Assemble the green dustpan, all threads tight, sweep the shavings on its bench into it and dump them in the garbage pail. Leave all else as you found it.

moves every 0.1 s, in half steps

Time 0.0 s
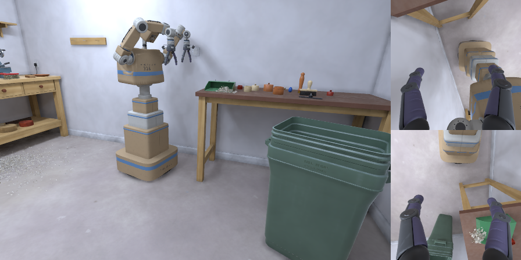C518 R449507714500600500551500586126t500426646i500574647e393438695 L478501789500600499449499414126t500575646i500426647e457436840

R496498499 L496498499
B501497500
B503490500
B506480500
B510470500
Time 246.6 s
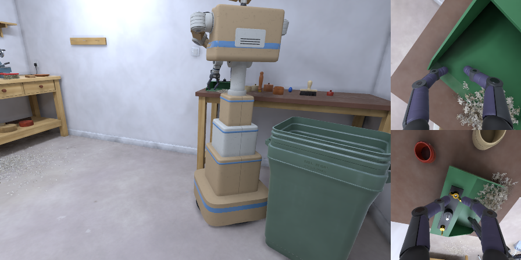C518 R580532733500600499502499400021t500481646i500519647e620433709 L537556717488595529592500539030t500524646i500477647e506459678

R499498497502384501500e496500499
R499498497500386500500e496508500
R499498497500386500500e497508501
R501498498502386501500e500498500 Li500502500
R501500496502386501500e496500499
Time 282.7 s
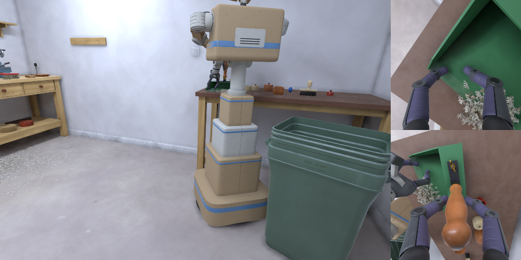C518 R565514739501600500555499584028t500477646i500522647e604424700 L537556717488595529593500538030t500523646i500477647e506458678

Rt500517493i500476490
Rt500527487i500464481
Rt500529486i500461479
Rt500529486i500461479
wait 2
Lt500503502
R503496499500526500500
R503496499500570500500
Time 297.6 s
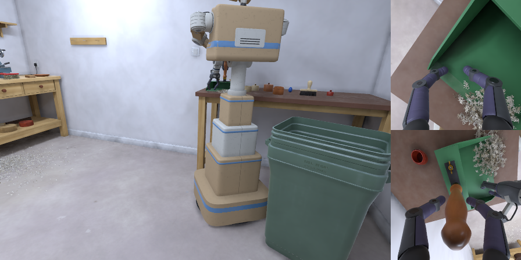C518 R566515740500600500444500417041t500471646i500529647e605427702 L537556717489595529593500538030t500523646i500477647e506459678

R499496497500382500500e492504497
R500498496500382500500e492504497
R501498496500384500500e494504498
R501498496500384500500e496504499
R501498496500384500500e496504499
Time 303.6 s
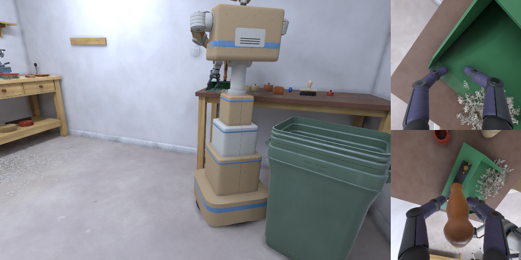C518 R566515740500600500503500400041t500471646i500529647e604430702 L537556717488595529593500538030t500524646i500477646e506459678

R501498496500476500500 Li500498501
hold
Rt500499500
hold
Rt500506500i500495500
R502496494t500505500
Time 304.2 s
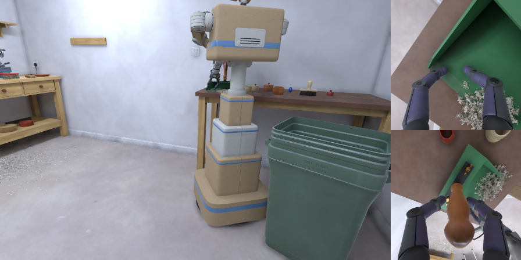C518 R566515740500600500510500400036t500474646i500527647e604429702 L537556717489595529593500538030t500523646i500477647e506458678

R503496492t500506500i500495500
R505498493t500506500i500494500
R504498495 Lt500501501i500499501
R504498495t500501499i500498499
R502498494500504500500t500512496i500483494
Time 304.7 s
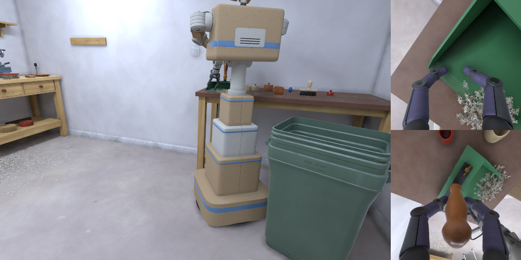C518 R566515739500600500509500400029t500478646i500523647e605429702 L537556717489595529593500538030t500523646i500477647e506458678

R502498494500526500500t500522490i500468485
R501498496500552500500t500530485i500460478
R503498497500564500500
R504496495501560498500
R504496495501540498500i500460478
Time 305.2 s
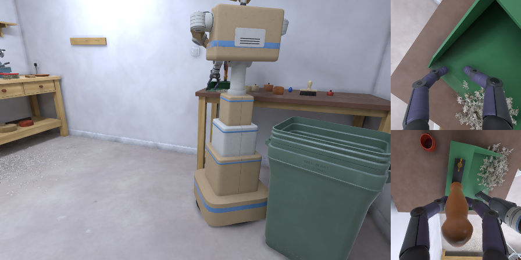C518 R566515739500600500465500406023t500481645i500520646e605431703 L537556717489595529593499537030t500524646i500477647e506458678

hold
Lt500500501
Li500499500
hold
hold
hold
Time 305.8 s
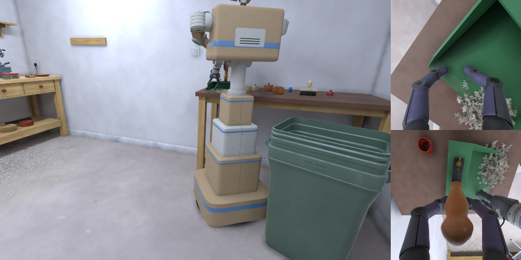C518 R566515739501600500462500407022t500481645i500520646e605432703 L537556717489595529593499538031t500524646i500477647e505458678

Lt500499501
hold
hold
Rt500520491i500470486 L496480494t500505500i500495500
Rt500507498i500489497 L494448493497494501500t500514500i500488500
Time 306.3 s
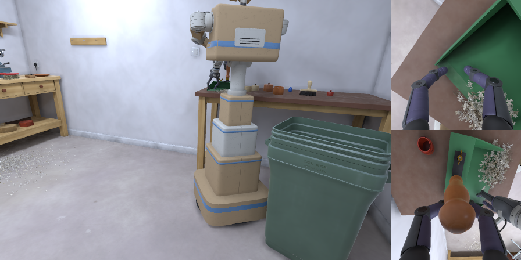C518 R566515739501600500462500408000t500493640i500504640e605432703 L537553717489595529592499538036t500526647i500474647e505457679

R504494495t500488504i500515505 L499412497498482495500
Rt500475505i500528506 L501388498495470492500t500507499
Rt500473503i500530504 L501382498493462489500e492412505
Rt500480502 L498382499492456486500e494396498
L492382499492452486500e495394490
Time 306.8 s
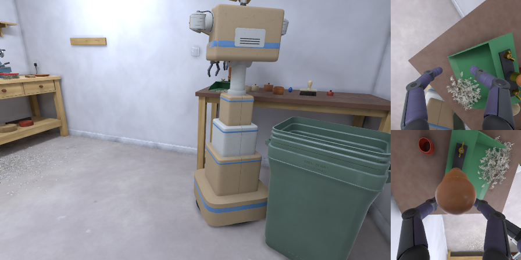C518 R566515739501600500462500407056t500463646i500536647e605431703 L537524717492597521575492565055t500536646i500465647e501437680

R501492496i500505500 L484380498490448486500e492390480
R501466496 L466388500490448488500e477410477
R507444492500498500500e508456495 L445394503490448488500e465422472
R540450478500494500500e558444511 L431406502490450488500e462434471
R575472464500488500500e601448522 L425412502489450490500e464444470
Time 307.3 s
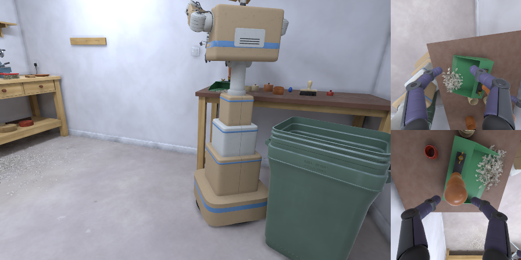C518 R572506737501600501465501406061t500461646i500539647e611423703 L523497718496599510535492593055t500536646i500465647e493413673

R598494453500484500500e620464523 L424414504488450491500e477448470
R609508448498484499500e622482517 L428420505489454494500e490460475
R611514447497486501500e619494507 L445452503491460497500
R610514449498486499500 L468490499492470497500
R610514455498484499500 L487508500496482499500
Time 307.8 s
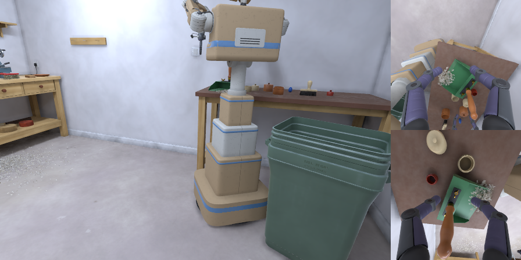C518 R601509724500600501479501402061t500461646i500539647e644417707 L509484719500600501500499600055t500536646i500465647e487405667

R613512465498484499500 L494512498497492501500
R617508483498486499500 L500508496
R618502503499486497500
R617498518499484497500
R616498526501484498500
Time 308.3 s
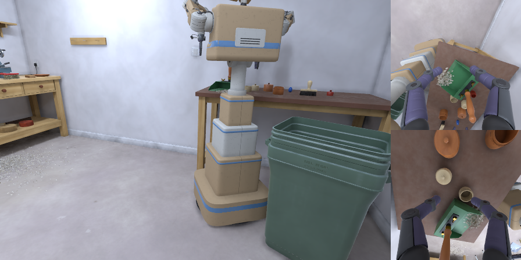C518 R633510725500600500493500400061t500461646i500539647e673419699 L509486719499600500498500600055t500536646i500465647e488406668

R616498528501486498500
R614496527501486498500
R616496528501484498500
R615498529501484498500
R609510527501484498500e517512487
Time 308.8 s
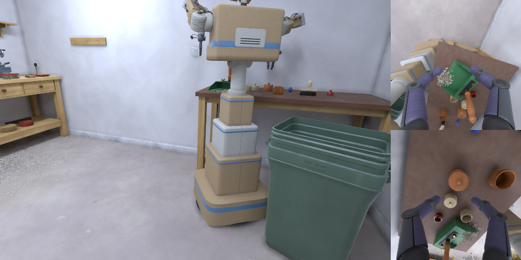C518 R664511733499600499508499400061t500461646i500539647e688424689 L509486719499600500498500600055t500536646i500465647e488406668

R595522524501484496500e508512496
R558534515501488496500e503520503
R518538504503492499500e498526510
R500528500e496522511
R498516499501498498500
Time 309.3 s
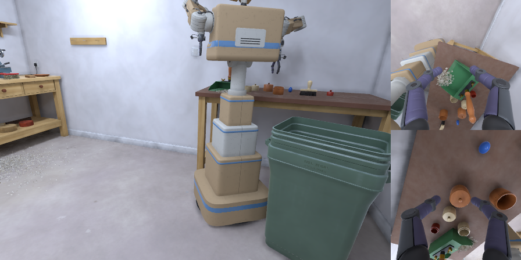C518 R675520737500600500516500401061t500461646i500539647e690429689 L509486719499600500498500600055t500536646i500465647e487406668

hold
hold
hold
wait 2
R495496496
hold
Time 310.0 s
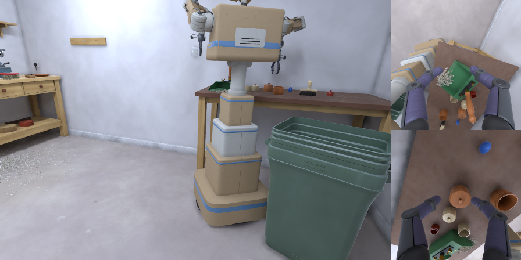C518 R675521737500600500516500401061t500461646i500539647e690430689 L509486719499600500498500600055t500536646i500465647e488406668

hold
hold
B500500497
B500499486
B501498471
B501496457
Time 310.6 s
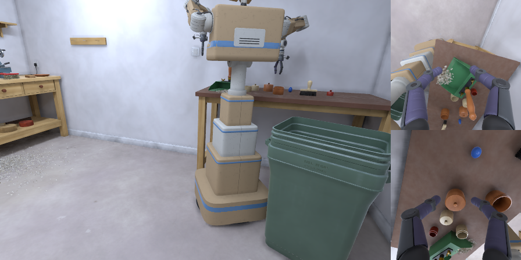C518 R682521730500600500510499401061t500461646i500539647e693430684 L515486723499600500504500600055t500536646i500465647e490406672

B501495445
B501495436
B501495431
B501494428
B501494430
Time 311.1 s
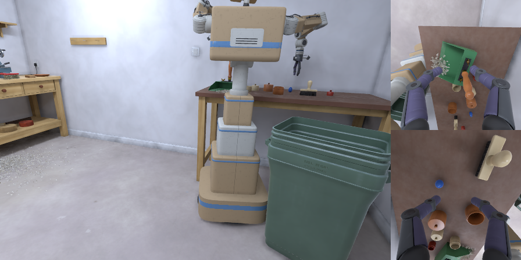C518 R710521700500600500485500401061t500461646i500539647e708430654 L546486734499600500529500596055t500536646i500465647e508406691

B501495438
B501495445
B500496457
B500498472
B500499486
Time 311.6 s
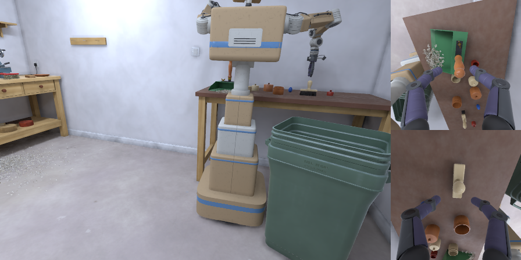C518 R723521677500600500469500405061t500461646i500539647e715430629 L568486737499600500544500590055t500536646i500465647e525406702

hold
hold
hold
hold
hold
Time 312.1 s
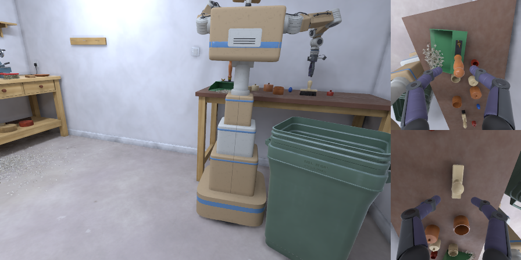C518 R723521677500600499469499405061t500461646i500539647e715430628 L568486738499600500544500590055t500536646i500465647e526406702

hold
hold
R501514492
R505534487e504526500
R504554489502502501500e506542502
R502566494e503546510
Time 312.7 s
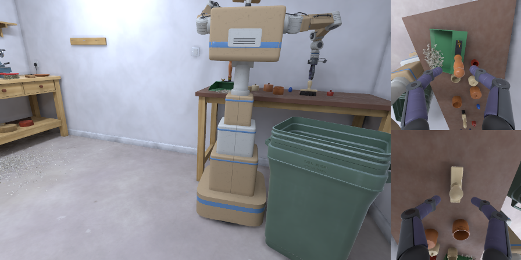C518 R724528675500600500469499405061t500461646i500539647e716435627 L568486738499600500544500590055t500536646i500465647e526406702

R500570496e501548513
R497566497501500498500e494548515
R496552499e496534518
R496538499e494522515
R496528499e495518513
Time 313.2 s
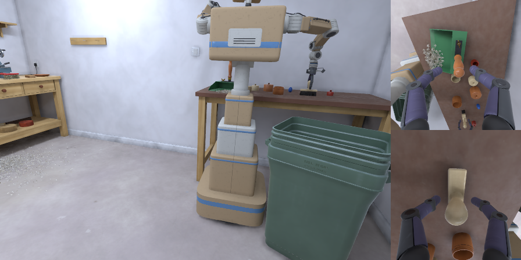C518 R725545675500600499468499405061t500461646i500539647e715445631 L568486738499600500544500590055t500536646i500465647e525406702

R497520497e496512511
R497510497
R498504499
hold
R496498499
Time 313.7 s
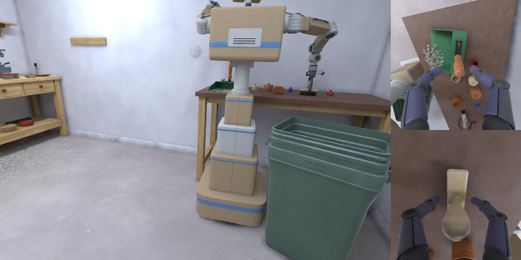C518 R725549675500600500468500405061t500461646i500539647e715446632 L568486738499600500544500590055t500536646i500465647e526406702

hold
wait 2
Rt500505500i500495500
hold
Rt500505500i500495500
Rt500506500i500495500
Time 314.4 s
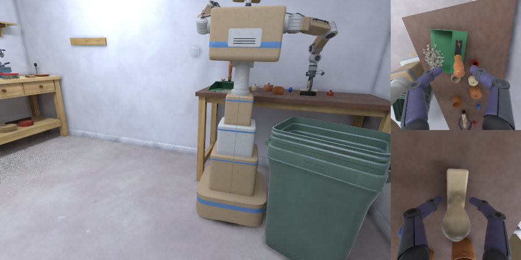C518 R725549675500600500468500405053t500465646i500535647e715447632 L568486738499600500544500590055t500536646i500465647e526406702

Rt500506500i500495500
Rt500506500i500495500
Rt500506500i500495500
Rt500506500i500495500
Rt500506500i500495500
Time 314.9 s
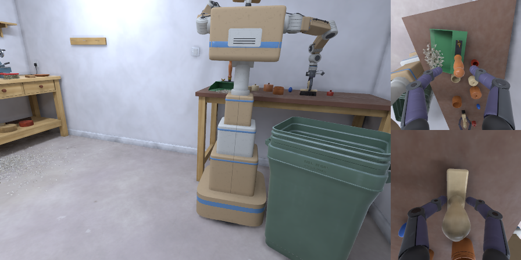C518 R725549675500600500468500405036t500475647i500528647e715447632 L568486738499600500544500590055t500536646i500465647e526406702

Rt500501500i500495500
Rt500502499i500498499
Rt500513496i500483495
Rt500524490i500469487
Rt500530486i500459479
Rt500528486
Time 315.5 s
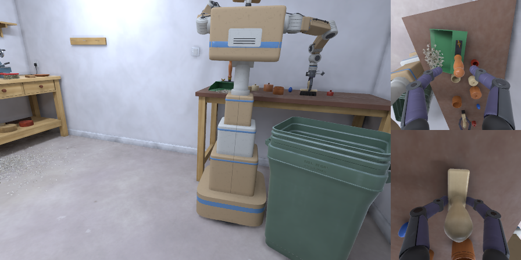C518 R725549675500600500468500405029t500479646i500525646e715447632 L568486738499600500544500590055t500536646i500465647e526406702

Rt500528487i500458479
hold
hold
R497484497 L522494491500510500500
R497472497 L544492484501518498500
R499474497 L540496485501516498500
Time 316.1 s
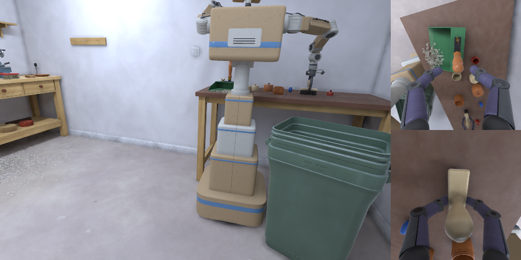C518 R725546675500600500468500405029t500479645i500525646e715445631 L573485736500600500550500587055t500536646i500465647e530406701

R498480499 L523502489500512500500
R496486499 L508506495498508499500
R496488499 L498506499
L494504498501502498500
L495500496
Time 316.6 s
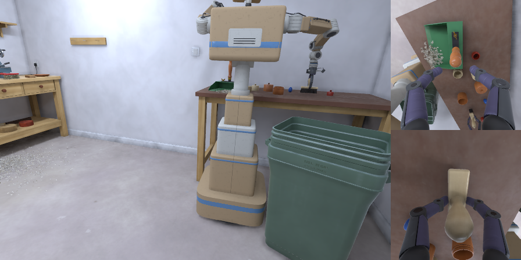C518 R725544675500600500468500405029t500479645i500525646e715444630 L577487736500600500556500583055t500536646i500465647e533407701

hold
hold
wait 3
L495498496
hold
hold
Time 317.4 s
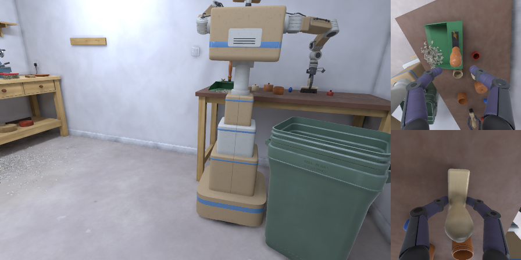C518 R725544675500600500468500405029t500479645i500525646e715444630 L577487735500600500556500583055t500536646i500465647e532407701

L495518496
L495540496
L496556499500498500500
L496568499
L497570497
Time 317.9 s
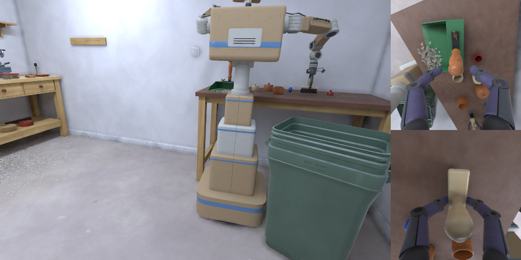C518 R725544675500600500468500405029t500479645i500525646e715444630 L576499736500600500555500584055t500536646i500465647e532414705

L497566497
L495554496
L495540496
L496528499
L496518499
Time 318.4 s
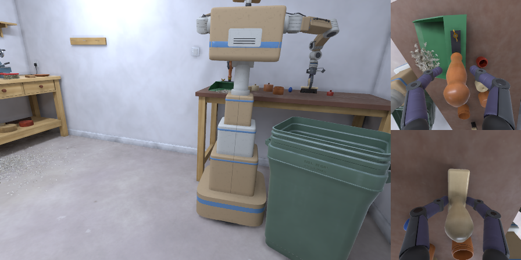C518 R725544675500600500468500405029t500479645i500525646e715444630 L576513735500600500555500584055t500536646i500465647e532422708

L497510497
L497506497
hold
L496500499
hold
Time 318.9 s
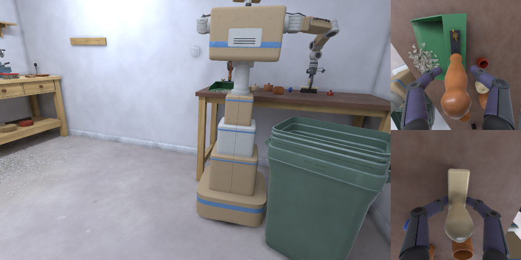C518 R725544675500600500468500405029t500479645i500525646e715444630 L576515735500600500555500584055t500536646i500465647e532423708

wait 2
Lt500495500i500505500
Rt500527488i500458478
Lt500495500i500505500
Lt500495500i500505500
Lt500495500i500505500
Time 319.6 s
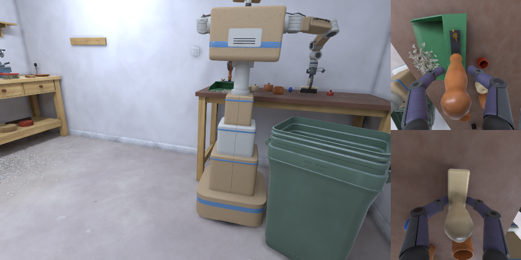C518 R725544675500600500468500405029t500479645i500525646e715444630 L576515735500600500555500584044t500530646i500470647e532423708

Lt500495500i500505500
Lt500495500i500505500
Lt500495500i500505500
Lt500495500i500505500
Lt500495500i500505500
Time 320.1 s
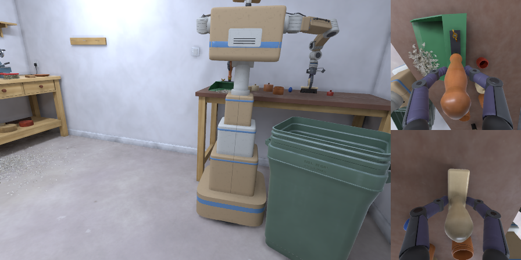C518 R725544675500600500468500405029t500479645i500525646e715444630 L576515736500600500555500584030t500523646i500477647e532423708

Lt500499500i500501500
Lt500489496i500516494
Lt500479491i500531486
Lt500471486i500540477
Li500539478
Lt500472486i500540478
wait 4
L497494497
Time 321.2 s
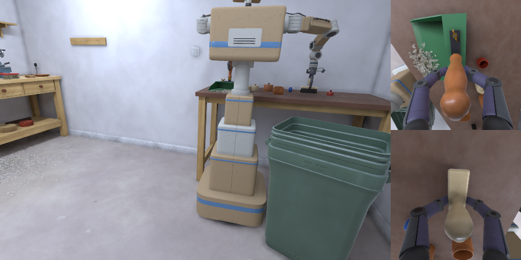C518 R725544675500600500468500405029t500479645i500525646e715444630 L576515736500600500555500584024t500521645i500480646e532424708

hold
hold
hold
hold
hold
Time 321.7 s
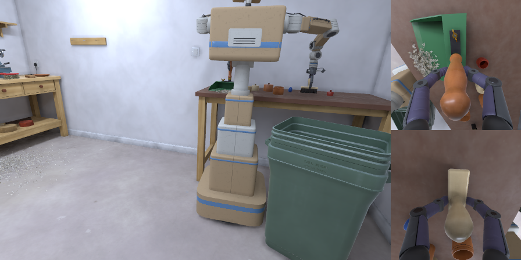C518 R725544675500600500468500405029t500479645i500525646e715444630 L576515736500600500555500584024t500521645i500480646e532424708

R474482507500514500500 L498492499497500501500
R448466519500530500500 L500492504494500504500
R428452529500542500500 L503490510493500506500
R413444534500550500500 L506488513492500505500
R408442535500554500500 L504488512492498505500
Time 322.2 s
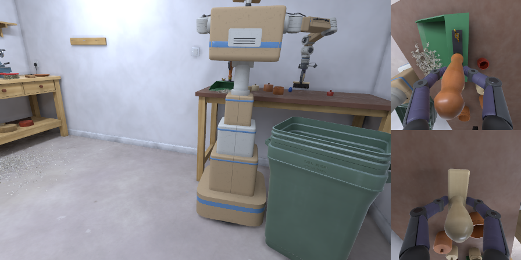C518 R708534682501600500438501422029t500479645i500525646e714441633 L578514738496600493555508583024t500520645i500478647e540426706

R408440536500556500500e478472549 L507484511492498505500t500474488i500542476
R406442536499554502500e470452557 L506478507494500504500
R411444533499552502500e466452558 L504478501
R446464519499532502500e475474538
R480486503499512502500 L493494495497500501500
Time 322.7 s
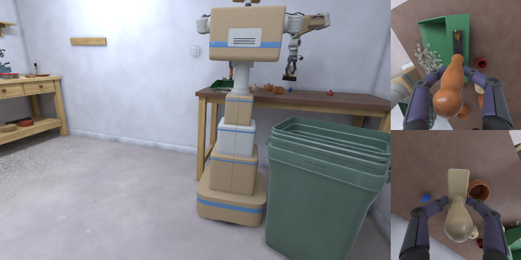C518 R689522690501600500412501452029t500479645i500525646e708432644 L579512741494599490554512583024t500519645i500478647e550429701

hold
L496494492500500500500
hold
L491494495
R496496499
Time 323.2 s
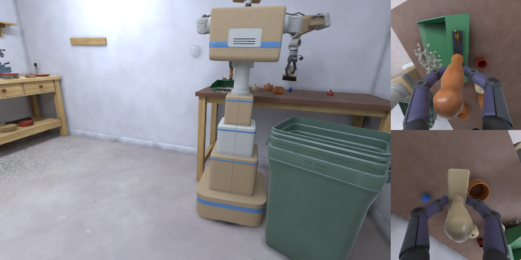C518 R689522690500600500412500453029t500479645i500525646e708432644 L580512741494599490554512583024t500519645i500478647e550430701

hold
hold
hold
hold
hold
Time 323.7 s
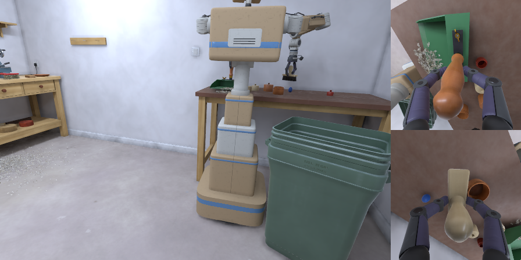C518 R689522690500600500412500453029t500479645i500525646e708432644 L580512741494599490554512583024t500519645i500478647e550430701

L494494493497500501500
hold
hold
hold
Rt500526488i500458477
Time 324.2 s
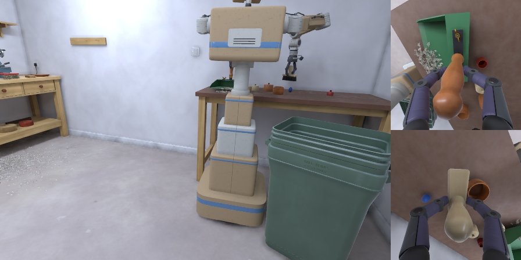C518 R689522690500600500412500453029t500479645i500525646e708432644 L580512741493599489554513583024t500519645i500478647e551430700

hold
Lt500475489i500542475
hold
hold
hold
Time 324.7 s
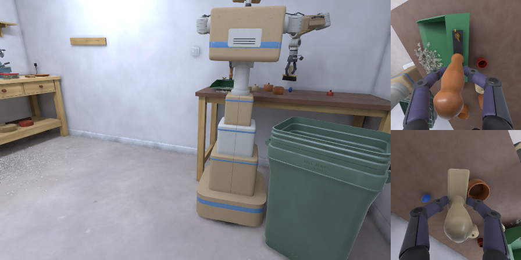C518 R689522690500600500412500453029t500479645i500525646e708432644 L580512741493599489554513583025t500520645i500478647e551430700

hold
hold
hold
hold
hold
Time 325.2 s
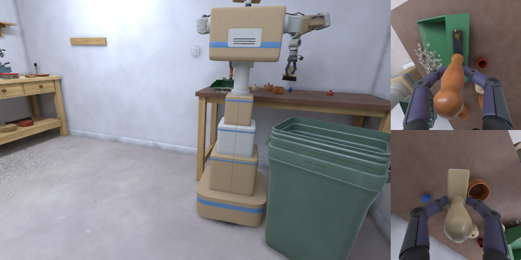C518 R689522690500600500412500453029t500479645i500525646e708432644 L580512741493599489554513583025t500520645i500478647e551430700

hold
hold
hold
R479492482500522500500e497490501 L475486499497494501500
R460490464500546500500e503488492 L454476509497486501500
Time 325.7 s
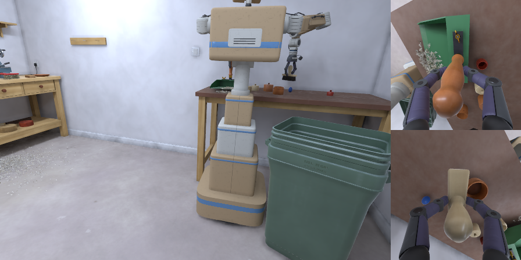C518 R687522687500600500407500463029t500479645i500525646e708431643 L577510742493599488552514584025t500520645i500478647e550430701

R445486448500564500500e503494491 L434468512496476500500
R434484437500578500500e501484492 L419468511495468502500
R431486432500586500500e500484496 L412472508495462502500i500543474
R437490439499580502500e497494501 L416480503495458502500e424478527
R459504460499562502500e500506506 L419486500497456501500
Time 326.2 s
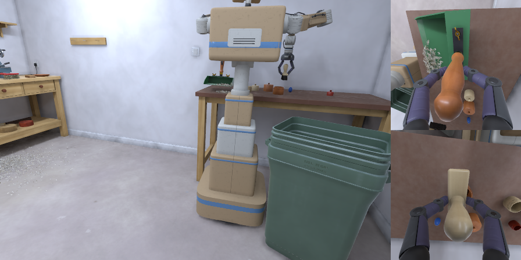C518 R671519672500600501405500532029t500479645i500525646e709428641 L557505746498599484520516597024t500520645i500479647e533423708

R482518480499544502500e496514511 L420486496497456501500
R494518493499526502500 L423488495496456500500
R497510497499514502500 L423488495495454502500e428492505
R499502497500506500500 L424488491495456502500e427494501
R499498497 L424488487496456500500e425492496
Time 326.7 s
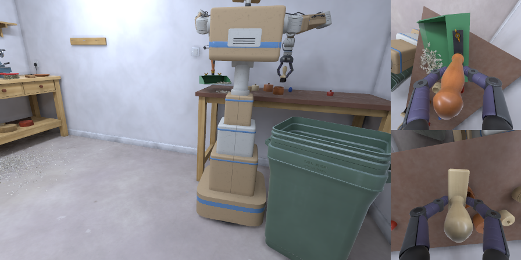C518 R670523671500600501413499549029t500479645i500525646e709430642 L536503745505598482479518596024t500520645i500479647e509420711

L424492481497454501500e419490489
L426494475499454504500e416496484
L428494469499454504500e415506482
L431494466499456502500e415508475
L433494467500456500500e419510470
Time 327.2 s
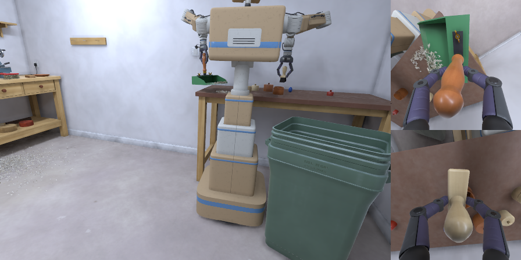C518 R670523671500600501413499549029t500479645i500525646e709430642 L517503738510599487440517578024t500520645i500479647e483419705

L431494466500456500500e421510465
L432496464500456500500e427512460
L432496464498454499500e430516457
L433494467498456499500e436520455
L437494468498458499500e444520456
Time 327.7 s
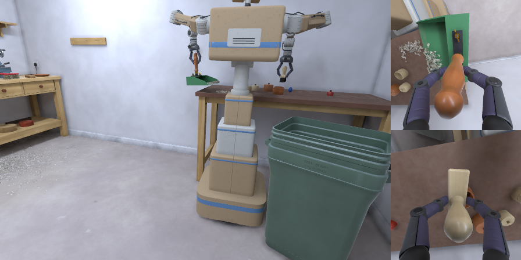C518 R669523671500600501413499549029t500479645i500525646e709430642 L498503730515599493413517546024t500520645i500479647e461424692

L452494474498468499500e458516463
L468494482498478499500e475510476
L483494489498488499500e489506490
L492492493498494499500e495504496
Le499498497
